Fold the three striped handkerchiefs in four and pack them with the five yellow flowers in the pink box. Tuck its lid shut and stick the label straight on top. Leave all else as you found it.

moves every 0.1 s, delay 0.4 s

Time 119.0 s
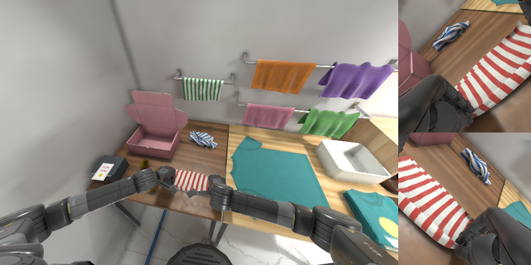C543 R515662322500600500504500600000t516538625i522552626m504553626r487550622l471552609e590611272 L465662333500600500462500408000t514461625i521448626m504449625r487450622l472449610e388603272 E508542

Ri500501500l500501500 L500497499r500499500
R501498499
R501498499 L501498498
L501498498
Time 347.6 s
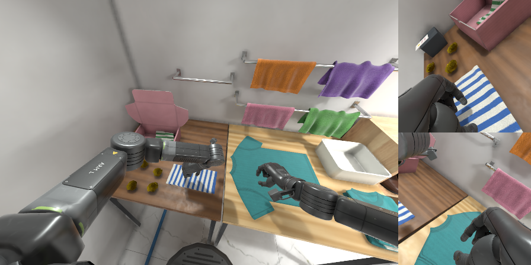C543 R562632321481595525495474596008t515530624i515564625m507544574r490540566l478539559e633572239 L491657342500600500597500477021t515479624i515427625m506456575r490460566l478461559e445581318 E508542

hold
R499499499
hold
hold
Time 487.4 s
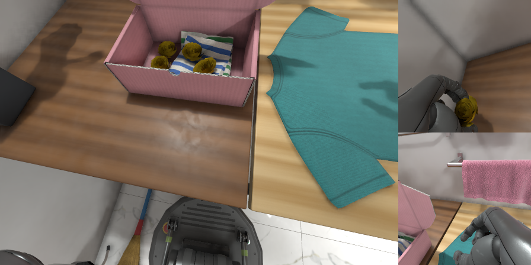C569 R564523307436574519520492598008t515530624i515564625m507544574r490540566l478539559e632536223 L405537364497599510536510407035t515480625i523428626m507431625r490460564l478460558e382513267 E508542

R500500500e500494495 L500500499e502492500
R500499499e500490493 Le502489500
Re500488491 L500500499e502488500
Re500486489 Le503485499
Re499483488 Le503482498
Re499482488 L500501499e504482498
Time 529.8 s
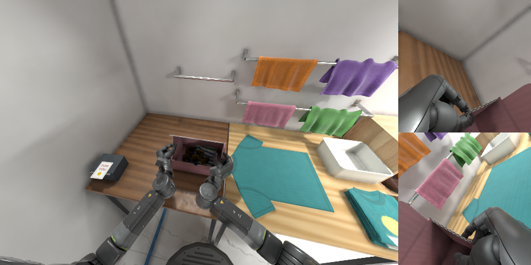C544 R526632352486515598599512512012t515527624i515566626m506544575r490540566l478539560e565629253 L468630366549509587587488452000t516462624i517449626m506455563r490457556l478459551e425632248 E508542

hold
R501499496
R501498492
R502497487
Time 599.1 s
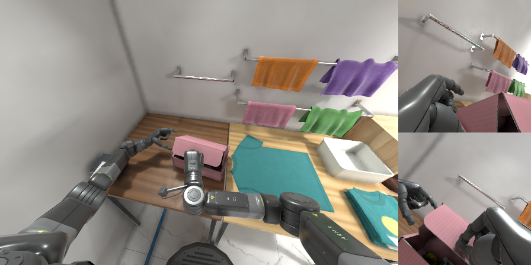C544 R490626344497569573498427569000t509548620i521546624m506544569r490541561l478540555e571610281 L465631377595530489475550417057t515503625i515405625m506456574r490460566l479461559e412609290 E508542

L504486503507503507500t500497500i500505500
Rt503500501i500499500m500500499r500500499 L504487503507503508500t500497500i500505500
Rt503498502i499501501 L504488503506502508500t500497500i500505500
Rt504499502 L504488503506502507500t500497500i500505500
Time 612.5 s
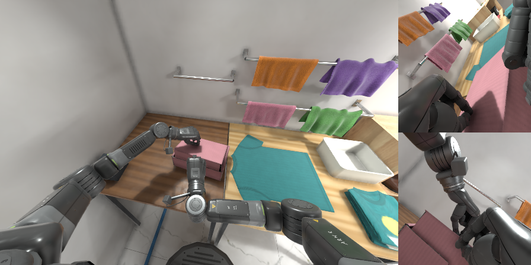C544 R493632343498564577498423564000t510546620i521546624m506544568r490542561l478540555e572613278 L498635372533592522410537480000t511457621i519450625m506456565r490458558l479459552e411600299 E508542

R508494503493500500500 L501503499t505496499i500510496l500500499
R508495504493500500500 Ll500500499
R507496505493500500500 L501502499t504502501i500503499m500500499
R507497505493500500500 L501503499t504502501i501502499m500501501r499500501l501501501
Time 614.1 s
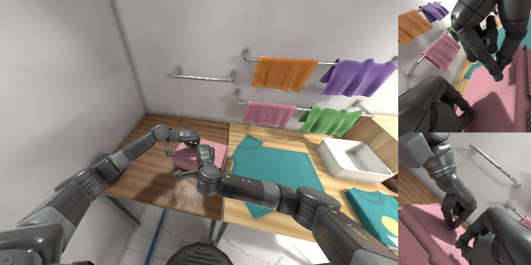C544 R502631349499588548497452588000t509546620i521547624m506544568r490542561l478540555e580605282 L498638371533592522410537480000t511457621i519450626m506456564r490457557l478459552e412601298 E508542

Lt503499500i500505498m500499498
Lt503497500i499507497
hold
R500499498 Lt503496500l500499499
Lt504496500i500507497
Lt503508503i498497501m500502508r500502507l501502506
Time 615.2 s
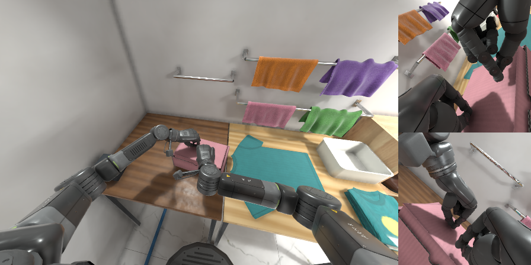C544 R502632349499588547497453588000t509546620i521547624m506544568r490542561l478540555e581604283 L498638371533592522410537480000t511457621i518448626m506457568r490459560l478460554e412601298 E508542

R500511499 Lt503499499i501507498m500500499r500500499l500500499
R500509499 Lt504494497i502511496m500500497r500500497l501500497
Lt503499500i501504499
Lt503500500m500500497r500500497l501500497
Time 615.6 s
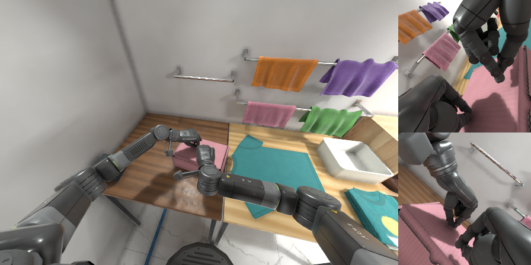C544 R502633349499588547497453588000t509546620i521547624m506544568r490542561l478540555e581604283 L498638371533592522410537480000t512457624i517447626m506457574r490460566l479461560e412601298 E508542

Lm500500497r500500497
Li501504499r500499498l500499498
Lm500499498
R501500499 Lt503501500r500499499
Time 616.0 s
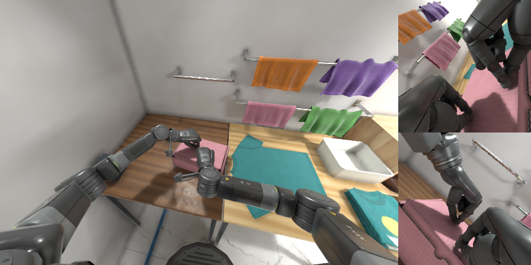C544 R502636349499588547497453588000t509546620i521547624m506544568r490542561l478540555e580606281 L498638371533592522409537480000t512457623i518448626m506457571r490460563l479461557e412601298 E508542

R501501499 Li500503499
R501503499
R501503499i500502501
R500503499
R500503499t502499501i501500500
R500503498
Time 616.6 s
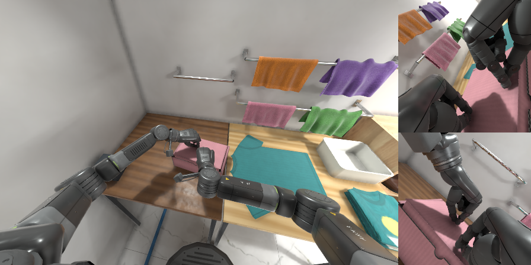C544 R502636349499588547497453588000t509546620i521547624m506544568r490542561l478540555e580606281 L498638371533592522409537480000t512458622i518449626m506456568r490459561l479460555e412601298 E508542

R501504498t503501501i500498499 Lt502500500i500501500
R501504499t503503501i499496499r500500499l500500499
R501504499t503502501i498497499m500500499 Li501501500
R500503499t504501501
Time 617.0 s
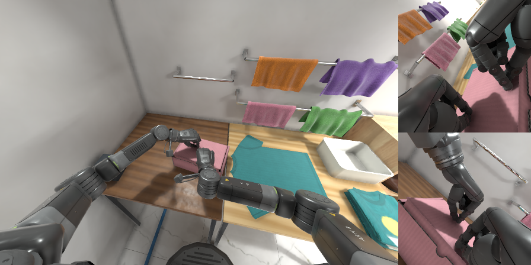C544 R502638349499588547497453588000t510547620i521547624m506544568r490542561l478540555e580607281 L498638371533592522409537480000t512459622i518450625m506456568r490459561l479460555e412601298 E508542

R500503499t504500501i498499499
R501503499
R501503499t504495502i497505501m500500503r500499502l501500502
R501504499t505495502m500500505r500499504l501499503
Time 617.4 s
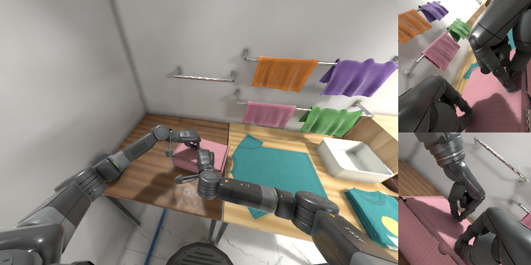C544 R502639349499588547497453588000t510548621i521546624m506544568r490541560l478540554e580607280 L498639371533592522409537480000t512459622i518449626m506456568r490459561l479460555e412601298 E508542

R501503499m500500505r500499504l501499504
R501503498t507497502m500500504r500500503
R501503498i499504501r500500502l500500502
R501504499t507497502 Li499502499
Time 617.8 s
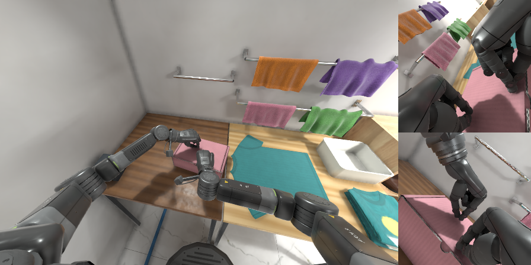C544 R502641349499588547497453588000t509547622i519546624m506544568r490541560l478540555e580608280 L498639371533592522409537480000t512460623i519450626m506456568r490459561l479460555e412601298 E508542

R501505499r500500501 Lt502499500
Rt506495502
R501499500i500504501
Li500499500
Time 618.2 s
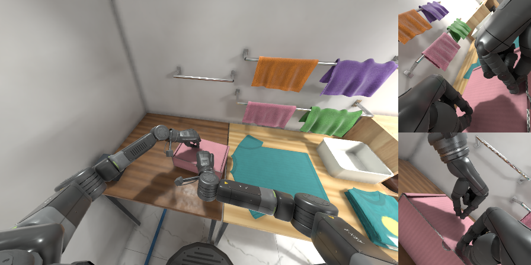C544 R502642349499588547497453588000t508547622i518547624m506544573r490540565l479539559e580608279 L498639371533592522409537480000t512460623i519450626m506456568r490459561l479460555e412601298 E508542

hold
Ri500505502 Lt502498499
Rt505496502
hold
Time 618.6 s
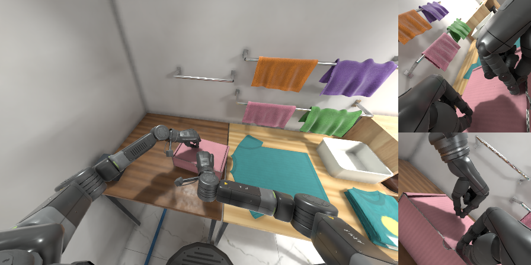C544 R502642349499588547497453588000t508548621i518547624m506544574r491540566l479539559e579609279 L498639371533592522409537480000t512461623i518452625m506456568r490459561l479460555e412601298 E508542

Rt505495501i501504501
hold
Rt504495501 Li501498500
Rt504498501i501503501
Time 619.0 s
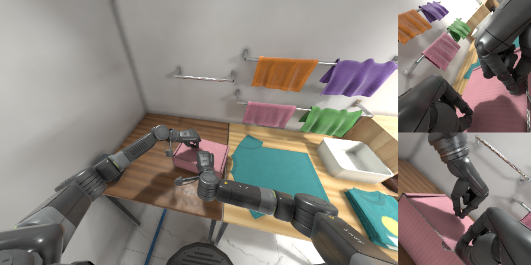C544 R502642349499588547497453588000t508547622i519548625m506544574r491540566l479539559e579608279 L498639371533592522409537480000t512461623i518452625m506456568r490459561l479460555e412601298 E508542

Rt504499501i501503501m500500498r500500499l500500499
Rm500500497r499500497l500500498
Rm500500497
Rt503498501l500500498
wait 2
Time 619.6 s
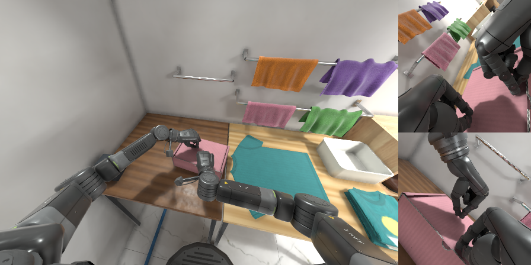C544 R502642349499588547497453588000t509546621i520546624m506544573r491540565l479539559e579608279 L498639371533592522409537480000t512461623i519452625m506456568r490459561l479460555e412601298 E508542

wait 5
R500495499i501504501 L500495499t502499499
R500491499 L499491499
R501485499 L497486499
R501483498 L495483499t501498500
R501483497t502499500 L493482499500499500500
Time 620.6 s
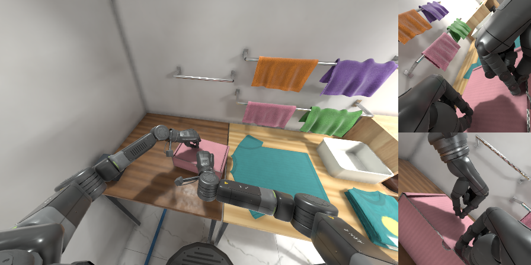C544 R502642349499588547497453588000t509546621i520546624m506544570r490540563l478539556e579608279 L498639371533592522409537480000t512461623i519452625m506456568r490459561l479460555e412601298 E508542

R501485497499500500500 L492483498500497499500
R501486496 L490484497499496499500
R501487496i501504501m500500499r500501499l501501499 L489485497499496499500
R502487494499500500500m500500498e503494504 L487485497500496499500
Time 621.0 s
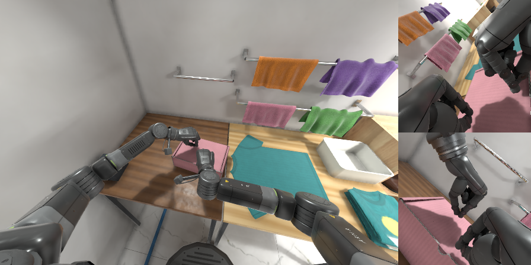C544 R502638348498588547497453588000t509545621i521545624m506544570r490540563l478539556e580607280 L496634371533592522409537479000t513462622i519452625m506456568r490459561l479460555e410599298 E508542

R503488494r500501499 L486486497500496498500
R504489493499500500500t502500500r500500499l500500499 L484488496499495498500
R504492493499500500500 L483489495499495499500
R504493492499500500500r500500499 L481490495500496499500
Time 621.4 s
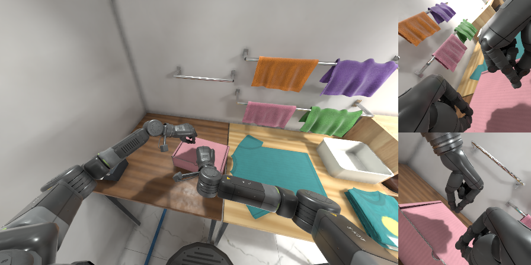C544 R502632347498589546497454589000t509545621i521545624m506544570r490540562l479539556e580606281 L492628371533592523411538475000t512462623i519452625m506456568r490459561l479460555e405597297 E508542

R503494492499500500500 L481491495500496499500
R503496493 L484494496499497499500
R503498495 L489495497499498499500
L494497498
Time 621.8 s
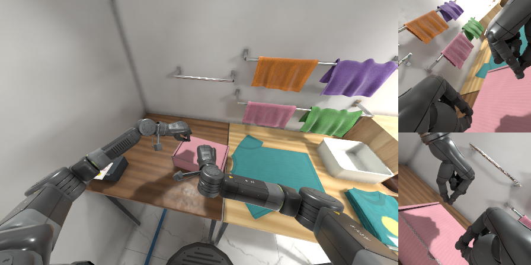C544 R503629345498589545497455589000t509545621i521544624m506544569r490541561l479540555e582605282 L486624370533591524414540469000t512462623i519452625m506456568r490459561l479460555e399595294 E508542

Ri501505502
hold
hold
L501499499t501500500i500495502m500501501
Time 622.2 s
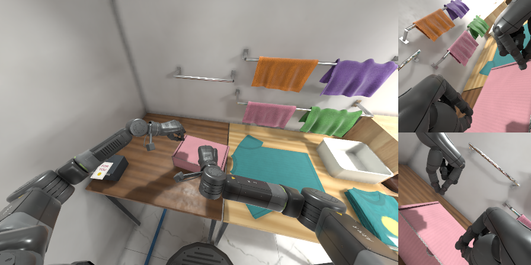C544 R504627343498590544497456590000t509545621i521544624m506544569r490541561l478540555e583605281 L479621369533591525416541465000t512462623i519452625m506456568r490459561l479460555e394594290 E508542

Lt501507501i500483504m500502512
Lt499527504i501463504m499494534r500500502l500500501
Lt501545502i504448499m499457553l500500502
Ri499500500 Lt502540499i505460497m501443543r500502503l500500503
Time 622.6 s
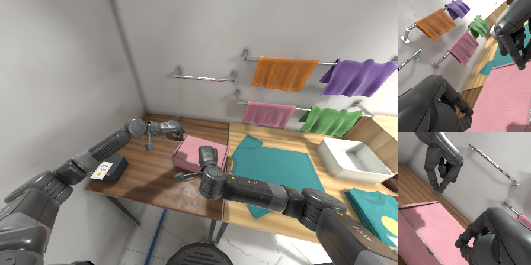C544 R504627342499590544497456590000t510545621i522548625m506544569r490541561l478540555e583605281 L479621368534591525416541465000t512462623i519452625m506456568r490459561l479460555e394593290 E508542

Rt502500501 Li504480496m501453520r500501503l500500503
Lt501512497i502491497m500478502
Lm500487499
Ri500499500 Lt500503499i500495498r499499501l500501501
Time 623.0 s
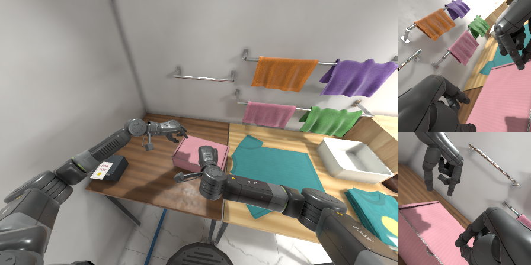C544 R504627342499590544497456590000t510545621i522549625m506544569r490541561l478540555e583605281 L479621368534591525416541465039t512487627i521417629m505448605r491459562l479460556e394593290 E508542

hold
L501500497501498500500t500495501i500505500m500509500
L501501492503497498500t500489501i500509500m500513500
L501503486505495495500t500486501i500509499m500513500
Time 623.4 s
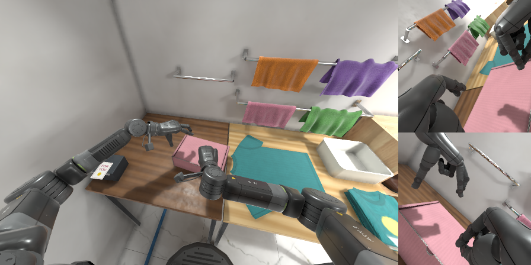C544 R504627342499590544497456590000t510545622i521549625m506544569r490541561l478540555e583605281 L479621368534591525416541465096t515512623i524396625m506399625r491460565l479460559e394593290 E508542

L500503481506492492500t500486500m500512500
L499503478507491490500t500486500i500507499m500512500
L498501478508490489500t500487500i500511500m500512500
L496500479508491488500t500488500i500514500m500512500
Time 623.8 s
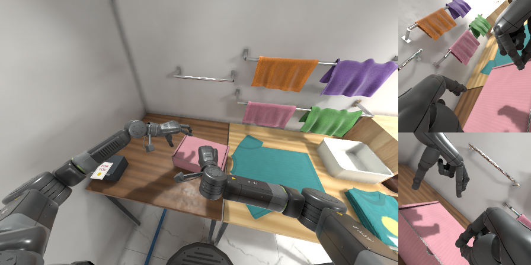C544 R504627342498590544497456590000t510545622i521549625m506544569r490541561l478540555e583605281 L479622367534590527417542464090t515508624i524403627m506403625r490460566l478461559e393594288 E508542

R501499499 L495497480508491487500t500489500i500513500m500505500
L494495480507492486500t500497500i500505500m500505500
L493494481507492486500t500498500i500504500m500503500
L490493483507493486500t500498500
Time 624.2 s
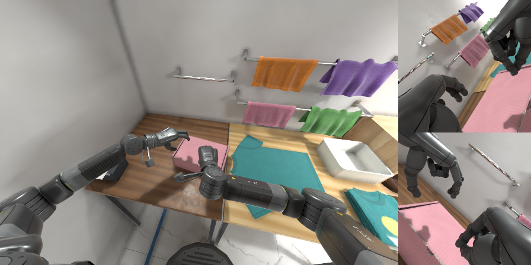C544 R504627342498590544497456590000t510545622i521549625m506544569r490541561l478540555e583605281 L478623361541583539427555459059t515490624i524414625m506418625r490460566l478461559e386596278 E508542

L488492484507493486500t501497500m500501500
L486490485507493486500t500499500
L485491485507493486500t500499500i500501500m500501500
L483491487506493486500t500495500i500503500m500503500r500500499l501500499
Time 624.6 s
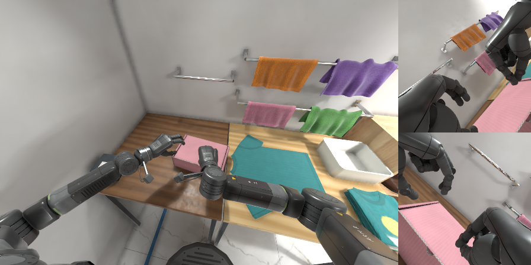C544 R504627342498590544497456590000t510545622i521549625m506544569r490541561l478540555e583605281 L476621354550570552444571458042t515482624i524425625m506426625r490460566l478461559e383601265 E508542

L481492487506493486500t500499500i499500500m500501500r501500500l501500500
Rt502501500 L477494489506492486500i500499500m500499500r500500501
L472497490507491486500t500502500r500500501
L466502492506490488500
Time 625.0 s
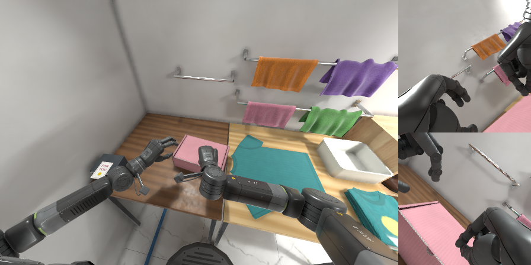C544 R504627343498590544497456590000t510545622i521549625m506544569r490541561l478540555e583605281 L470617348556554563463584461038t515480624i524427625m506427625r490460566l478461559e380600255 E508542

L461508493506489490500
L457512494505488492500
L457515493505488494500
L458516492504488496500
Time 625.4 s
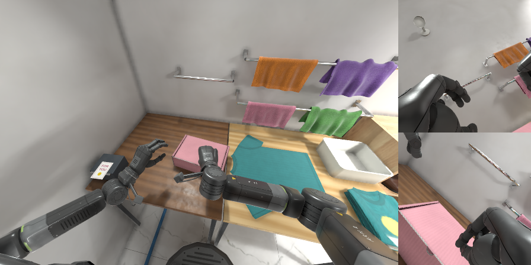C544 R504627343498590544497456590000t510546622i521549625m506544569r490541561l478540555e583605281 L461614344558537573485592465036t515479624i524427625m506427625r490460566l479461559e377598248 E508542

L459518492504489497500
L459518491504489498500
L461518490504489499500
L461518487503489500500
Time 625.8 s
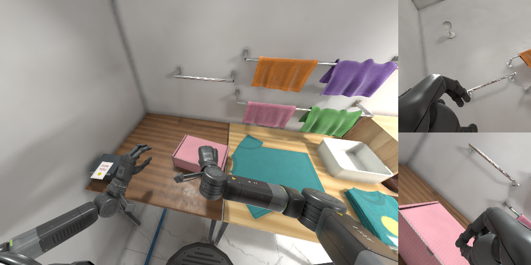C544 R504627343498590544497456590000t510546622i521549625m506544569r490541561l478540555e583605281 L444618342550525583501596471037t515479624i524427625m506427625r490460566l479461559e376597242 E508542

L461518486503490501500
L461517485503490502500
L462517483503490503500
L463516481502490503500
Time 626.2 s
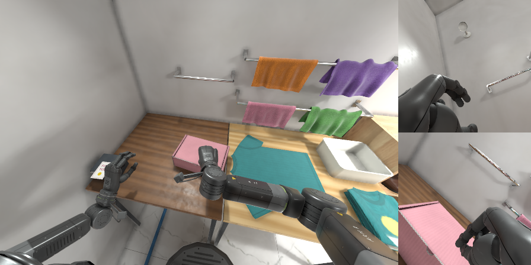C544 R504627343499590544497456590000t510546622i521549625m506544569r490541561l478540555e583605281 L427624338538518591508597477037t515479624i524427625m506427625r490460566l479461559e376597236 E508542

L463515480502491503500
L464514479503491504500e502500491
L465514477503491505500e502500492
L467513476502491505500
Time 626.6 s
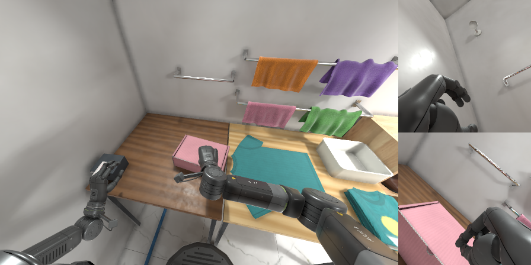C544 R504627343499590544497456590000t510546622i521549625m506544569r490541561l478540555e584605282 L411631332525515596509598482037t515479624i524427625m506427625r490460566l479461559e377597231 E508542

L468511476501491504500
L473509478501492504500
L479507482501494503500
L488504489501497502500
